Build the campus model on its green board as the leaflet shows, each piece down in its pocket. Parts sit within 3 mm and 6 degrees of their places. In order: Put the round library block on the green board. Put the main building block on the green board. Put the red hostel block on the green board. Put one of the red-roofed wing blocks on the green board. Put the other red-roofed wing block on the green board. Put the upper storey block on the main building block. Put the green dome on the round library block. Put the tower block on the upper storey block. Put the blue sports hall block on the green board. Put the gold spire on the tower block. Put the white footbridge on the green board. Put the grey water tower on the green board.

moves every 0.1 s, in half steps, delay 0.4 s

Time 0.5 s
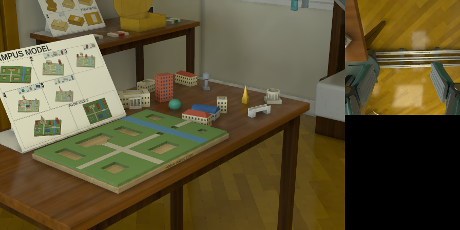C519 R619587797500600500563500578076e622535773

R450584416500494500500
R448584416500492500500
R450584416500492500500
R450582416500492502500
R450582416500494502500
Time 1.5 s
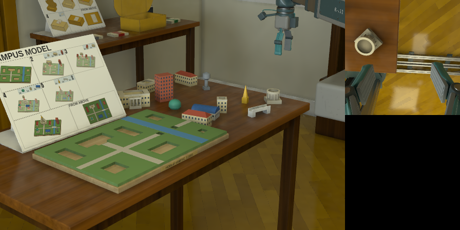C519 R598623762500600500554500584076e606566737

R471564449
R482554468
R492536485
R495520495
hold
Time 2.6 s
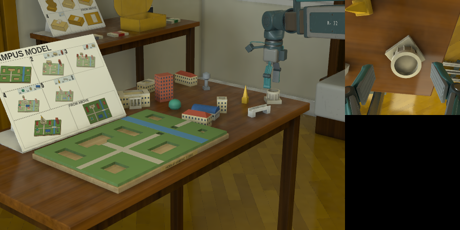C519 R588645744500600500551500586076e597584721

R512536502
R506542501
R502538502
R500528500
R500516500
hold
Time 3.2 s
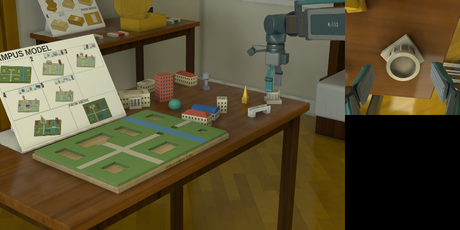C519 R590650744500600500551500586076e599588722

hold
R500500500500500500461
hold
hold
hold
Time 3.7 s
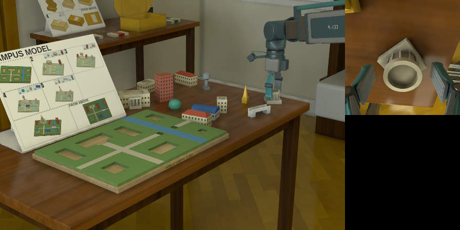C519 R590654744500600500551500586076e599591722

hold
hold
hold
hold
R500498500
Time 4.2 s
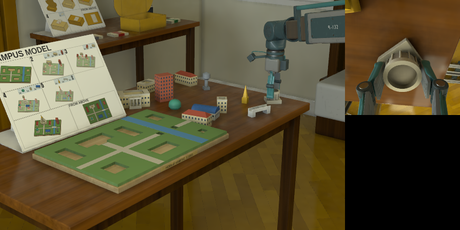C519 R590653744500600500551500586046e599591722

R500484500
R498466498
R490446487500498500500
R476434469500494500500
R454436444500490500500
R435444422498488500500
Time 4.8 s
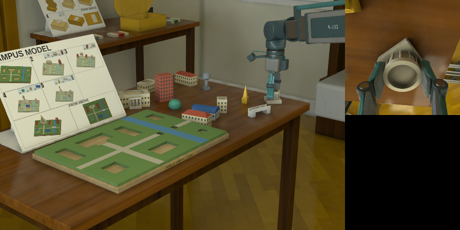C519 R590652744500600500551500586046e599589722

R420460406498486500500
R413474397498484502500
R411484393500484502500
R411492393500484502500
R409496393500484500500
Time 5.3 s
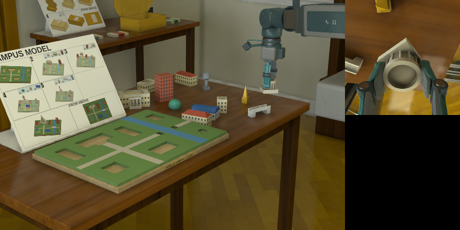C519 R581639734501600500546500589046e591579710

R409500393498484500500
R409502393498484500500
R411502393498484502500
R411502393498484502500
R409502393498484502500
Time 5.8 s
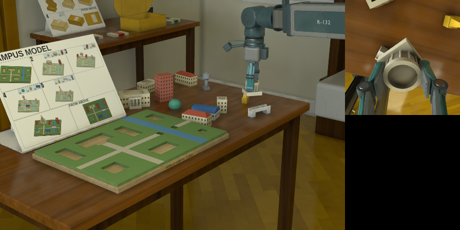C519 R562637711501600501535499594046e577577690

R408502391498484500500
R408502391498484500500
R408502391498484500500
R409502393498484502500
R409502393498482502500
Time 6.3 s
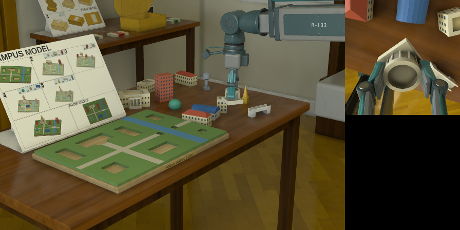C519 R543637688500600501523499597046e562577672

R409502393498482500500
R409502393498484500500
R407502394498484500500
R407500394498484500500
R409500393498484500500
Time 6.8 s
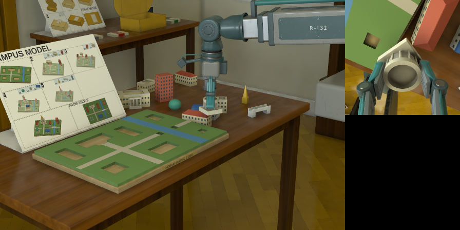C519 R524637665500600501511499599046e546578654

R408502391500484502500
R408502391500484502500
R409502393498484502500
R409500393498484500500
R409500393498484500500
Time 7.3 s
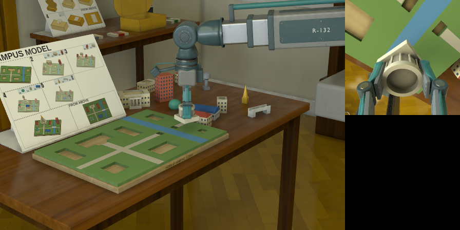C519 R505637642501600500499500600046e527578636

R409500393500484500500
R409502393500484500500
R409502393498484500500
R411504395498484500500
R415510399498484500500
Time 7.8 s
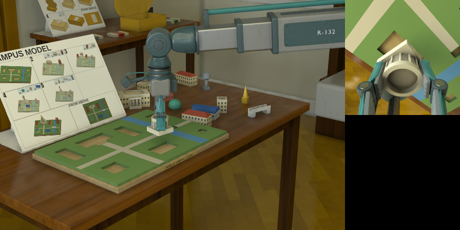C519 R485637618500600500487500599046e508579616

R428522413500486500500
R444534433500490500500
R466540460
R483536480498496502500
R495524495
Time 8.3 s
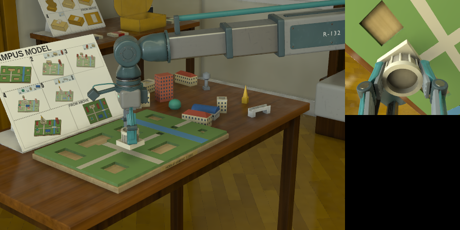C519 R467639596501600500475500597046e489580597

hold
R500502500500500500500
hold
hold
R498514502
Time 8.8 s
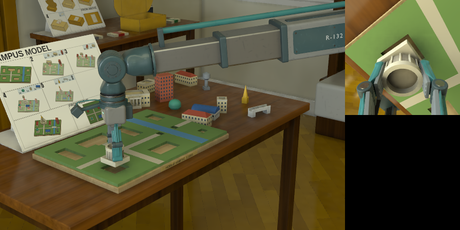C519 R461646588500600500471500596046e485586593

R497526505
R497530505
R498526502
R500518500
R500512500500502500516
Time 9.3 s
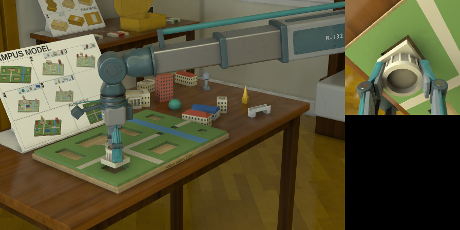C519 R461647589500600500471500596046e485588593

hold
hold
R500502500
hold
hold
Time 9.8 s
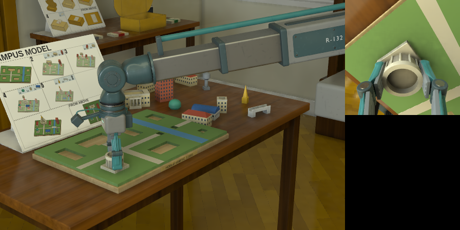C519 R460652589500600500472500596046e485591593

R500496500
R500478500
R500458500
R500440502
R501434510500500500534
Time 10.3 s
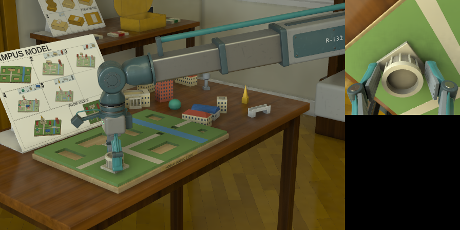C519 R460652589500600500472500596062e485591593

R501446534
R502464562
R503484594
R504494617
R504500631500502500500
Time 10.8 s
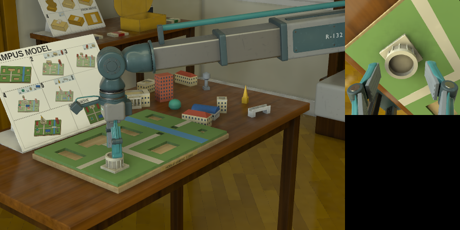C519 R460640591500600500472500596066e485581595

R505502637
R505502639
R505502639502502500500
R505502639
R505502637
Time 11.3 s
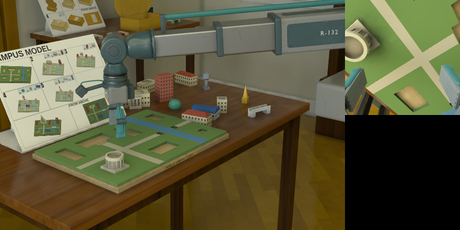C519 R461639615500600499473501596096e486580616

R505502637500502500500
R505502639
R505504639
R505504639502502500500
R505502639
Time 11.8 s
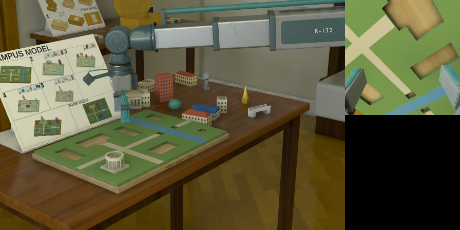C519 R461639645500600500474500597096e486580641

R505502639502502500500
R505502639
R505502637500502500500
R505502637
R505502637502502500500
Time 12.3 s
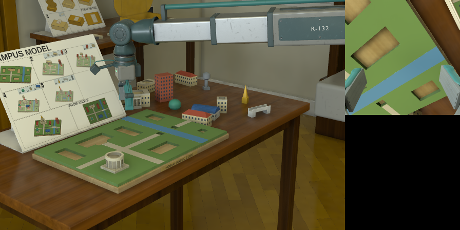C519 R462640675500600500475500597096e486581668

R505502639502502500500
R505502639
R507502636500502500500
R506504628
R505510610
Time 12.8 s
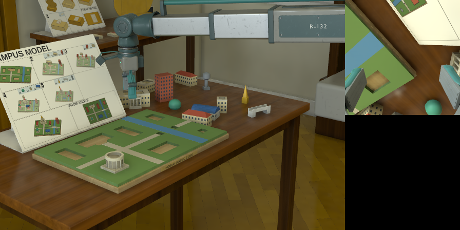C519 R463640704500600500476500597096e485581694

R502518589502502500500
R502530556
R502536530
R501530510
hold
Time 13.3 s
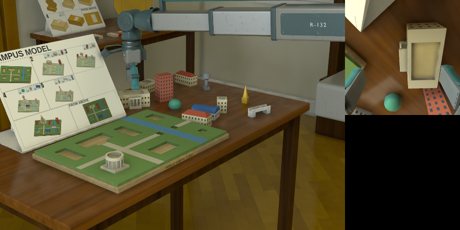C519 R463642730500600499477501597096e484583717

hold
hold
hold
R500512500
R500526500
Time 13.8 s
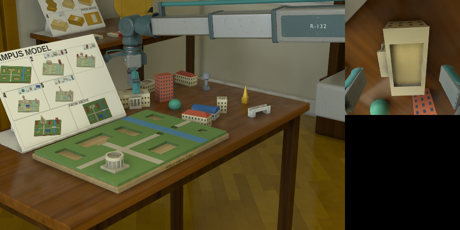C519 R464647734500600500478500598096e484587721

R500538500
R498542500
R498536500
R500528500
hold
R500506500
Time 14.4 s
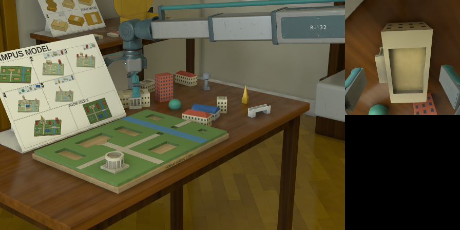C519 R464652734500600500478500598096e484592721

hold
R500500500500500500461
hold
hold
R500500500
hold
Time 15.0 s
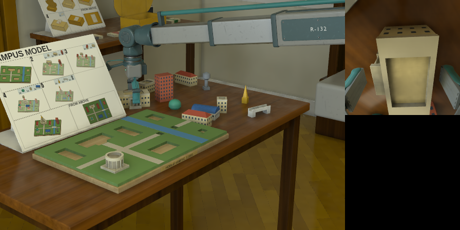C519 R463656734500600500478500598096e484595721

hold
hold
hold
R500494500
R500480500
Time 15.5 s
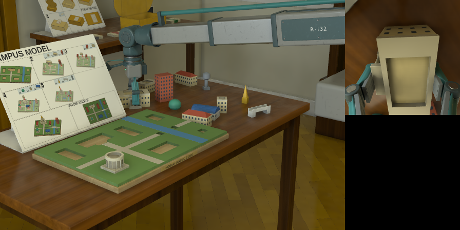C519 R463656734500600500478500598067e484595721

R500452498
R501422494
R504398483500496500500
R506384467500494500500
R509384444500490500500
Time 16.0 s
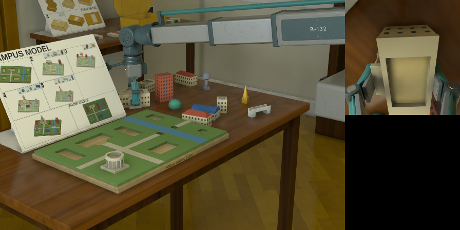C519 R463654734500600500478500598067e484592721

R511396420500486500500
R512420397500482500500
R510448380500478500500
R504472370500476500500
R500494365498476500500
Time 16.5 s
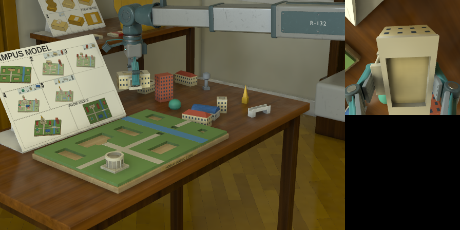C519 R464632727500600500474500597067e486572713

R491510364498474500500
R485522365498474500500
R478530368500474500500
R472536371500476500500
R466540373500476500500
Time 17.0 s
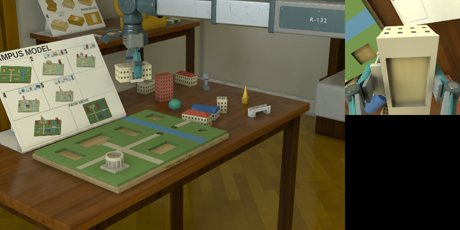C519 R466623701500600500458500591067e489567688

R461540374498476500500
R453540377498476500500
R447540378498476500500
R442540383500476500500
R436540386500476500500
